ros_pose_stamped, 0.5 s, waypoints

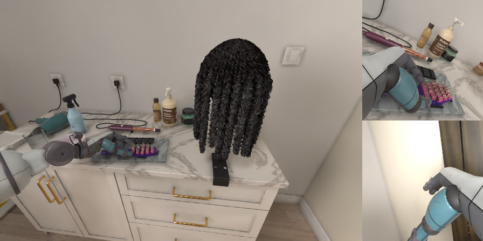R 437 -559 554, 80 -12 -58, 17 -89 42, 119, tips 21 -14 152, 30 130 154, 6 130 155. L 781 289 44, 18 -85 -50, -98 -20 -1, 23, tips 22 -29 153, 22 -87 155, 9 -56 79. Base. Head 6 29. Camera 262 9 482, 87 9 -48, 10 -100 0
right_pose: {position: {x: 0.4369, y: -0.5588, z: 0.5541}, orientation: {x: 0.872, y: 0.176, z: 0.428, w: 0.157}}
right_gripper: {position: 0.1190}
right_thumb: {thumb_x: 0.0213, thumb_y: -0.0136, thumb_z: 0.1519}
right_index: {index_x: 0.0299, index_y: 0.1296, index_z: 0.1536}
right_middle: {middle_x: 0.0057, middle_y: 0.1302, middle_z: 0.1545}
left_pose: {position: {x: 0.7810, y: 0.2891, z: 0.0443}, orientation: {x: 0.671, y: -0.548, z: 0.390, w: 0.312}}
left_gripper: {position: 0.0226}
left_thumb: {thumb_x: 0.0218, thumb_y: -0.0288, thumb_z: 0.1531}
left_index: {index_x: 0.0223, index_y: -0.0875, index_z: 0.1549}
left_middle: {middle_x: 0.0088, middle_y: -0.0560, middle_z: 0.0791}
base: {forward: 0.0000, left: 0.0000, turn_left: 0.000}
head: {pan: 0.098, tilt: 0.498}

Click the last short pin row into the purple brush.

left_pose: {position: {x: 0.7810, y: 0.2893, z: 0.0450}, orientation: {x: 0.674, y: -0.550, z: 0.386, w: 0.307}}
left_gripper: {position: 0.0286}
left_thumb: {thumb_x: 0.0219, thumb_y: -0.0244, thumb_z: 0.1531}
left_index: {index_x: 0.0213, index_y: -0.0918, index_z: 0.1549}
left_middle: {middle_x: 0.0088, middle_y: -0.0545, middle_z: 0.0911}
base: {forward: 0.0001, left: -0.0001, turn_left: 0.000}
